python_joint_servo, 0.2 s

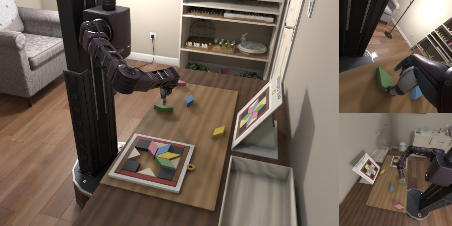R joints 74 32 -100 109 103 -55 -61, 333 8 70, -1 0 -100, -61 79 0, 31, tips 12 9 105, 13 70 106, 5 36 62, -8 34 55, -18 33 51. Torso joints 647. Base. Camera 923 -1150 824, -36 76 -54, 89 45 3
arm.servo_j([1.288, 0.567, -1.753, 1.907, 1.801, -0.956, -1.064])
arm.gripper.move(0.031)
arm.move_thumb(0.012, 0.009, 0.105)
arm.move_index(0.013, 0.070, 0.106)
arm.move_middle(0.005, 0.036, 0.062)
arm.move_ring(-0.008, 0.034, 0.055)
arm.move_little(-0.018, 0.033, 0.051)
torso.move(0.647)
base.move(0.000, 0.000, 0.000)

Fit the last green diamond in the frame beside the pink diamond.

arm.servo_j([1.287, 0.565, -1.753, 1.904, 1.800, -0.953, -1.064])
